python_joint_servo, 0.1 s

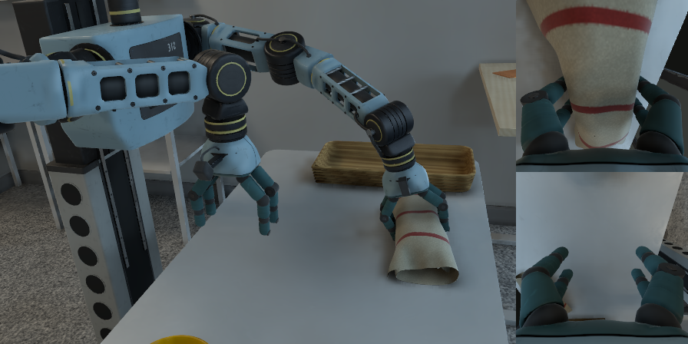R joints 127 71 -125 126 -80 84 52, 382 -269 176, 0 0 -100, -100 1 0, 91, tips 19 -53 131, 19 54 131, -19 54 131, -19 -54 131. L joints 85 -9 -119 33 -82 60 51, 639 11 32, 27 3 -96, 96 9 28, 76, tips 18 47 131, 19 -45 131, -19 -44 131, -19 49 131. Torso joints 632. Base. Camera 670 -853 530, -35 85 -40, 93 35 -9
right.servo_j([2.218, 1.239, -2.175, 2.208, -1.402, 1.466, 0.912])
right.gripper.move(0.091)
right.move_thumb(0.019, -0.053, 0.131)
right.move_index(0.019, 0.054, 0.131)
right.move_middle(-0.019, 0.054, 0.131)
right.move_ring(-0.019, -0.054, 0.131)
left.servo_j([1.486, -0.152, -2.068, 0.579, -1.431, 1.052, 0.883])
left.gripper.move(0.076)
left.move_thumb(0.018, 0.047, 0.131)
left.move_index(0.019, -0.045, 0.131)
left.move_middle(-0.019, -0.044, 0.131)
left.move_ring(-0.019, 0.049, 0.131)
torso.move(0.632)
base.move(0.000, 0.000, 0.000)

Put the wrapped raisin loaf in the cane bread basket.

right.move_thumb(0.019, -0.054, 0.131)
right.move_index(0.019, 0.055, 0.131)
left.servo_j([1.487, -0.152, -2.069, 0.580, -1.431, 1.052, 0.884])
left.gripper.move(0.060)
left.move_thumb(0.018, 0.040, 0.131)
left.move_index(0.019, -0.035, 0.131)
left.move_middle(-0.019, -0.034, 0.131)
left.move_ring(-0.019, 0.038, 0.132)
